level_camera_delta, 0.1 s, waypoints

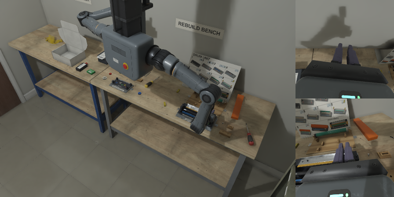R 450 1223 1198, 53 31 79, 83 -1 -55, 8. L -73 893 1924, 52 64 56, 73 1 -69, 18. Base. Camera 1316, -1 67 74, 100 2 0

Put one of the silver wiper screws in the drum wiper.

R498512506498499501498 L500501499499501500500 B500500500
